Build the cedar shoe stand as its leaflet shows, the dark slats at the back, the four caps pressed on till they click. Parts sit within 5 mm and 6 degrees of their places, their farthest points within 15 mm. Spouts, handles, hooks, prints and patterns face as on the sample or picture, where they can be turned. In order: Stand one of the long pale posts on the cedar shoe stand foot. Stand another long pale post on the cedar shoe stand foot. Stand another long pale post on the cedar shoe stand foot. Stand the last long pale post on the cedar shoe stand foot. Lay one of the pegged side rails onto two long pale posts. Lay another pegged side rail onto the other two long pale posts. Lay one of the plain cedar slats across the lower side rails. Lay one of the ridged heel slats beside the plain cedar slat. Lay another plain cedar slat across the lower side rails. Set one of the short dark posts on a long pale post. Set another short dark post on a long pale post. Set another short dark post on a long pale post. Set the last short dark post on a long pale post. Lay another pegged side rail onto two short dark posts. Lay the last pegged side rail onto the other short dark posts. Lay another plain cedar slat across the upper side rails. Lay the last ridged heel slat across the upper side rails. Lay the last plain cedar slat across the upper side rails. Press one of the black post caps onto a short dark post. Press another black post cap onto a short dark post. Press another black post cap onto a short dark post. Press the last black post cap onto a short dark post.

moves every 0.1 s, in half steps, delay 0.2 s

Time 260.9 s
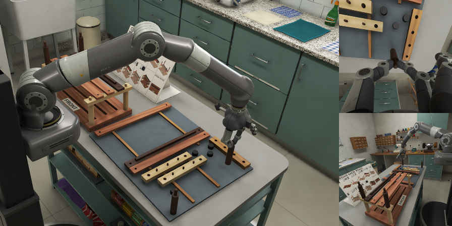C536 R581737540508599508571489570005t500484675i530606670m500512677r470607670e491623518

R418468561500510502500
R418468561500510502500i500495502r500495502
R420468563500508502500
R420468563500508502500
R418470563500508502500
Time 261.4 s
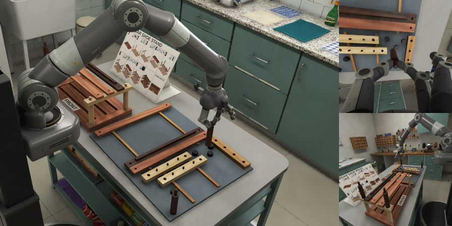C536 R556727559509599507577488563005t500484675i530596676m500512677r470596675e473601529

R418468561500508502500
R418468561500508502500
R418468563500508500500
R420468563500508500500
R420468563500508502500
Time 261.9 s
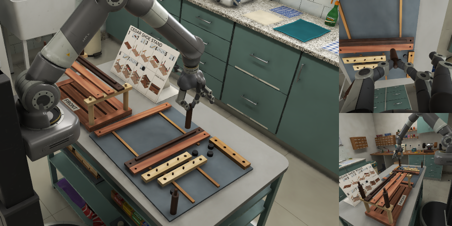C536 R536719575510599506581489557005t500484675i530596676m500512677r470596676e460592534

R420470563500508502500
R418470561500508502500
R418468561500508502500
R418468563500508500500
R420468563500510500500
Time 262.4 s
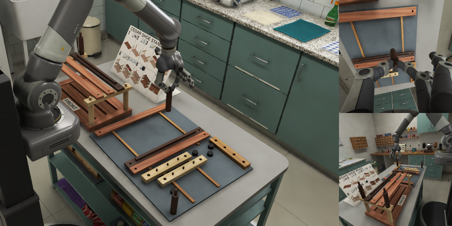C536 R513710593510599505586489550005t500484675i530596676m500512677r470596676e444585539

R420468563500510502500
R420468562500508502500
R418470561500508500500
R418470563500508500500
R418470563500508500500
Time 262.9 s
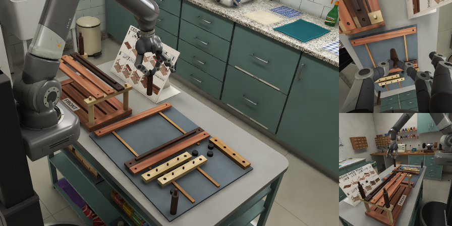C536 R488701612511599504590489541005t500484675i530596676m500512677r470596676e429581542

R420472563500508500500
R424484560501508502500
R431498552501506502500
R455514535500504500500
R482524514500502500500
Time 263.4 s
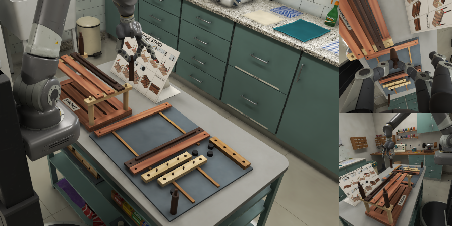C536 R468695627511599504593489535005t500484675i530596676m500512677r470596676e422581546

R497518503
hold
R500500498
hold
hold
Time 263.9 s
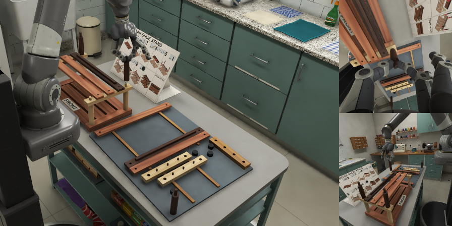C536 R464699631511599504594489533005t500484675i530596676m500512677r470596676e420583549

R500506498
R497512495
R497516495
R497516497
R499512498
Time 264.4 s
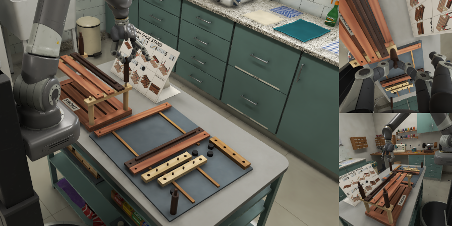C536 R464701630511599504594489533005t500484675i530596676m500512677r470596676e421583550

R500510498
R500510500
R500510500
hold
hold
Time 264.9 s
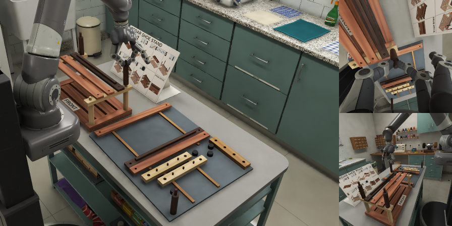C536 R463704630511599504594489533005t500484675i530596676m500512677r470596676e421583551

R502514499
R504522499500500502500
R502530499
R500534500
R499534498
R499532498
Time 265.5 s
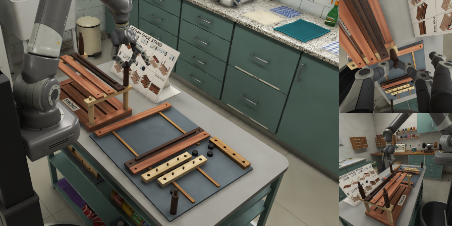C536 R464706630510599504594489533005t500484675i530596676m500512677r470596676e422584552

R500532498
hold
hold
hold
hold
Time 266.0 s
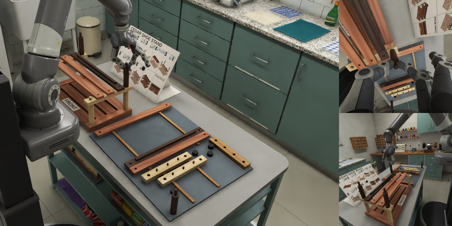C536 R464708630510599505594489533005t500485674i530596676m500513677r470596676e422585553

hold
hold
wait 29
R500516498t500516493m500472486
R500502498500500500500t500506498m500489496
R500500500t500499500m500501500
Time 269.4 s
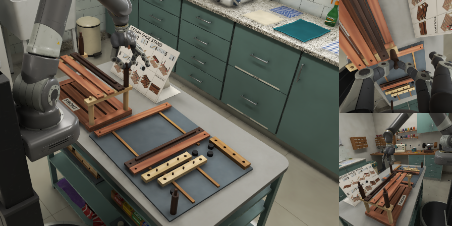C536 R464708630510599505594489533005t500485674i530596676m500513677r470596676e422585552

R500496500t500499500m500502500
R500486500t500498500m500502500
R500472500t500497499m500503499
R500454498t500494500i500513493m500506500r500513493
R505448489500498500500t500493500i500520489r500517491
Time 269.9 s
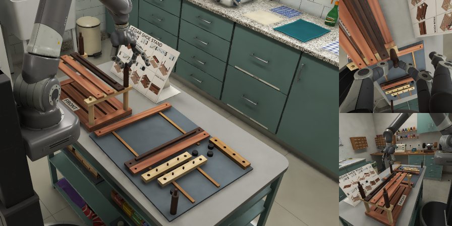C536 R464704630510599505594489533012t500481675i530596676m500516677r470596676e421583550

R518462459498490500500t500496501i500520488r500516490
R529484427498482500500i500515489r500515489
R535504410500478502500i500510492r500513490
R538516406500478502500r500509493
R538522408500478500500i500503497r500505496
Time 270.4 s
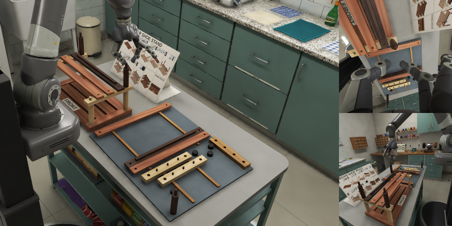C536 R468696619510599506590488542022t500476675i530619662m500521678r470617663e420578541

R535524410498478500500i500501499
R536524408498480500500i500502498
R538524406500478500500i500504496
R538524408500478500500
R536524408498478500500
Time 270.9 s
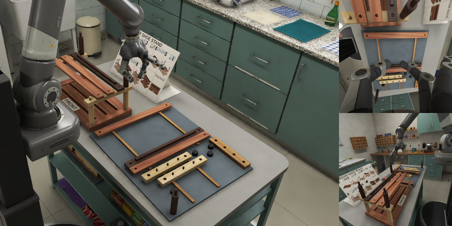C536 R479703590508599508577489562022t500476675i530622659m500522678r470625657e423573526

R536524408498478500500
R538524406498478500500i500504496
R538524406498480500500
R538526406500480500500
R538524408500478500500
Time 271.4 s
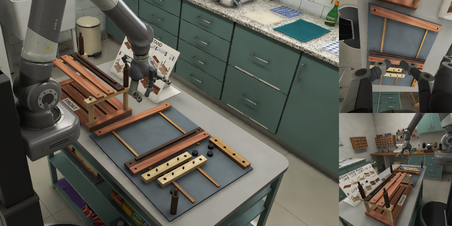C536 R488709567507599509564489576022t500476675i530622660m500522678r470625657e425572520

R536524408498478500500
R538524408498478500500
R536524408498478500500
R536524408498478500500
R538524406500476500500
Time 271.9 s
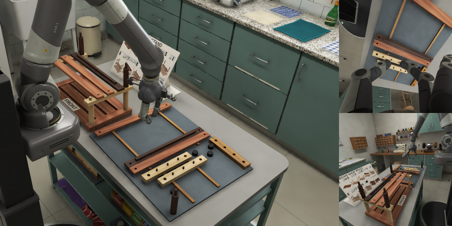C536 R499716541505599510547489588022t500476675i530622660m500522678r470625657e432573515

R538524408500478500500
R538524408498478500500
R536524408498478500500
R538524408499478498500e545520474
R538524406499478498500e546522472
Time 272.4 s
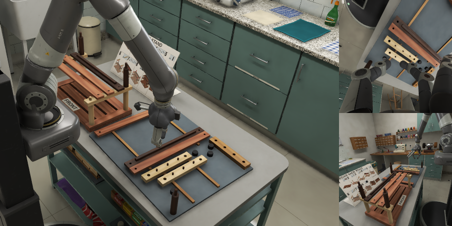C536 R510723513502599511524489596022t500476675i530622660m500522678r470625657e446578506

R536524408498478500500
R536526408500478500500
R537530410500478500500
R533534419498482500500
R525538436499486498500
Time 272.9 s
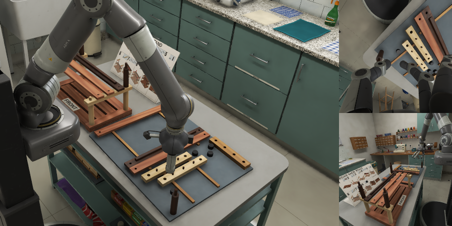C536 R519729489500599511505489599022t500476675i530622660m500522678r470625657e457583498

R515536460499490498500
R507528479
R504516493500498500500
hold
hold
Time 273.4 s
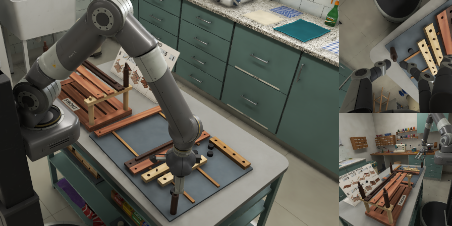C536 R524739476499599511495489599022t500476675i530622660m500522678r470625657e467591489

hold
R500508502499500498500
R499518504
R499526504
R500532502
